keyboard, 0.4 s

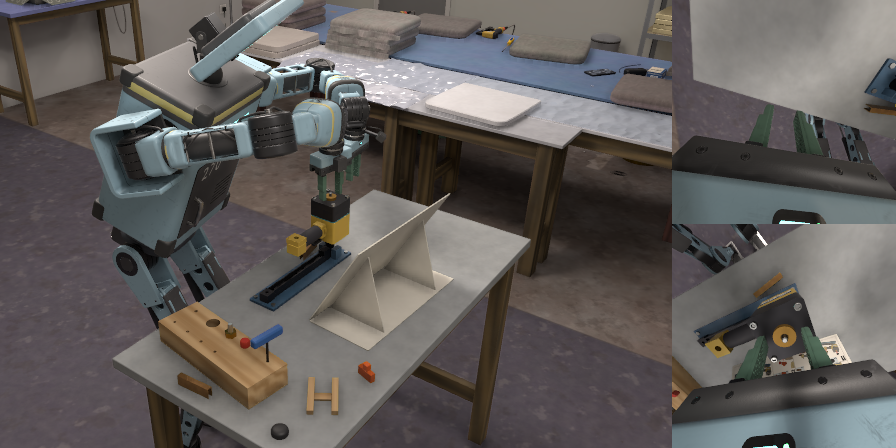R 1 836 1694, 1 100 0, 72 0 70, 48. L 68 897 1943, 1 100 0, -51 0 -86, 29. Base. Camera 1042, 1 48 88, 100 -2 0

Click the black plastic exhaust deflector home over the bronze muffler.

R> a6 r17 s41
